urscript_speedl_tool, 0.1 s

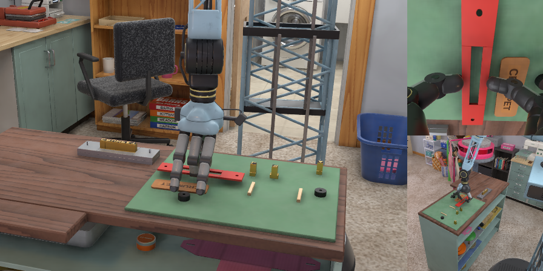R 6 532 1183, 0 100 -2, -25 -2 -97, 32, tips 0 -29 158, 30 117 164, 0 26 160, -30 113 166. Camera 1359, 1 35 94, 100 -3 0

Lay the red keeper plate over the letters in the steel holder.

speedl(in_tool([-0.043, -0.011, -0.123, 0.00, 0.00, 0.00]), a=5)
rq_move(226)
set_thumb([0.000, 0.000, 0.000])
set_index([0.000, -0.026, 0.020])
set_middle([0.000, -0.010, -0.004])
set_ring([0.000, -0.015, 0.007])
